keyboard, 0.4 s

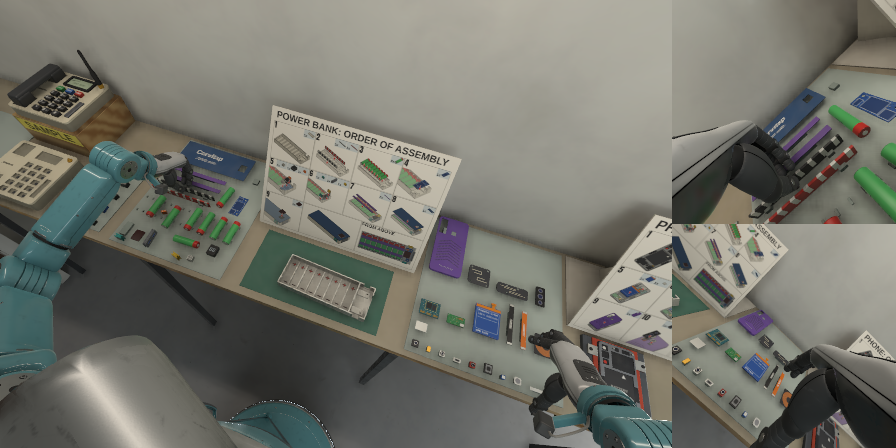R 381 613 76, 0 100 0, 33 0 94, 96, tips 15 -12 123, 21 106 124, 4 106 125. L -375 728 551, 0 100 1, -34 0 -94, 8, tips 15 -35 124, 21 -58 125, 4 -58 125. Base. Camera 1620, 4 86 52, 100 -5 0

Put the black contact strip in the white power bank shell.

L> f5
